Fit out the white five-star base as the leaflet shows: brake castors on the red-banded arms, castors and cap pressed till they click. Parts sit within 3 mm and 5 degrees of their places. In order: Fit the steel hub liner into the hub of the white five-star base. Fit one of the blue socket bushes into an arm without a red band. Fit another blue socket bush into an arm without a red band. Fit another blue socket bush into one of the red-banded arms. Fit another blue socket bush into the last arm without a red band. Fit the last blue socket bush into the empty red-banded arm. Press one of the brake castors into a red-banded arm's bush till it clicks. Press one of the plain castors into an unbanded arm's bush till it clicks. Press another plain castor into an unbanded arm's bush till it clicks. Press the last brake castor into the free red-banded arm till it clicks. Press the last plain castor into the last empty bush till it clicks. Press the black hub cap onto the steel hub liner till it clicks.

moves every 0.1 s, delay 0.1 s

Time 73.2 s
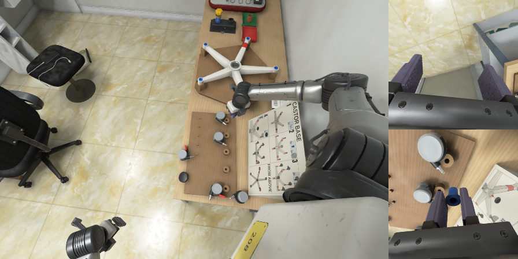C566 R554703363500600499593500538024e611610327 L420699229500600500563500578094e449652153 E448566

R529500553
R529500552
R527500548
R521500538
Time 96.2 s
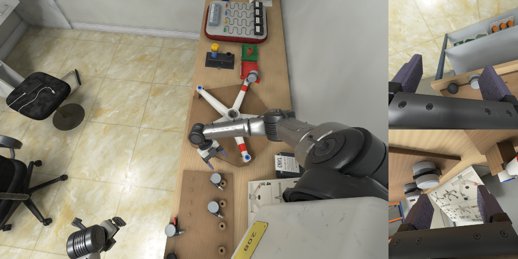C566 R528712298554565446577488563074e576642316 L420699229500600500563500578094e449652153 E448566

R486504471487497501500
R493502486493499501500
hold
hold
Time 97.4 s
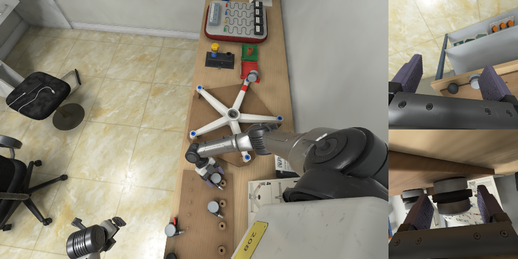C566 R528729283559557443570499572074e564650307 L420699229500600500563500578094e449652153 E448566

R501503499500500500460
R500501500501500501460
R500500500501500501460
R500500500500500500460
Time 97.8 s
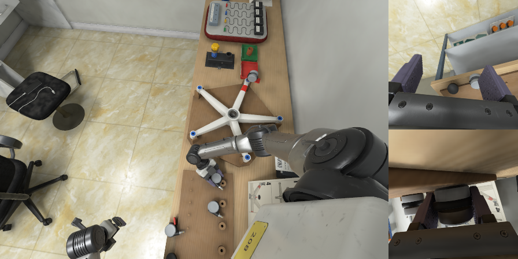C566 R528730282559558444569499572052e563650305 L420699229500600500563500578094e449652153 E448566

R500500500500500500490
R500500500500500500490
R500500500500500500490
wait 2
R500488501
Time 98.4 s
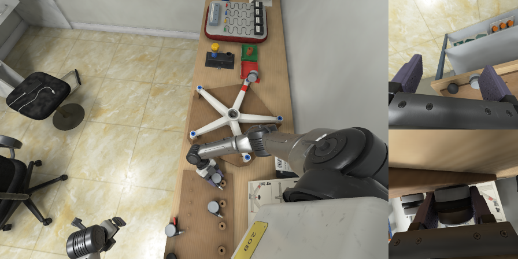C566 R528730282559558443569499572051e563650305 L420699229500600500563500578094e449652153 E448566

R500475502
R499462511503500503500
R497454520507500506500
R495452529510501508500
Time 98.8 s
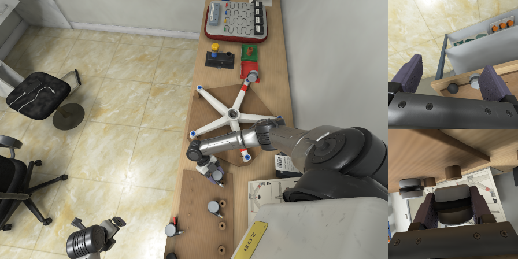C566 R528718285557562446569499572051e569647310 L420699229500600500563500578094e449652153 E448566

R493455536512501509500
R492461544513501511500
R491470551514501512500
R490481556513502512500
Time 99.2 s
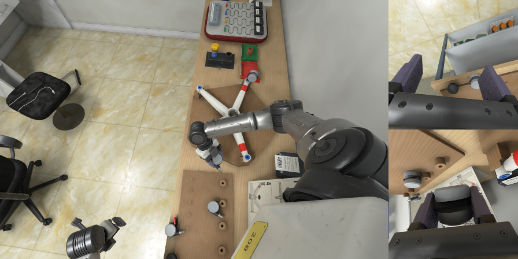C566 R525700302545579459571496571051e580636322 L420699229500600500563500578094e449652153 E448566

R489491559513502511500
R489498561513501511500
R489501562513501511500
R489501562513502512500
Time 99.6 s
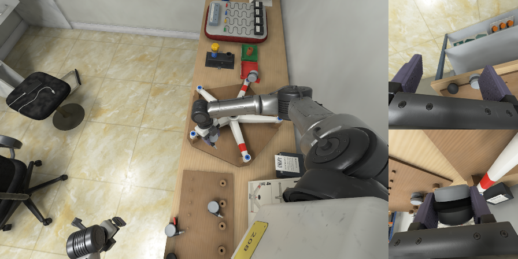C566 R521696328530592475573495568051e584628330 L420699229500600500563500578094e449652153 E448566

R489501561513501512500
R490500562513501512500
R489500562513502512500
R489500562512502512500e493493507
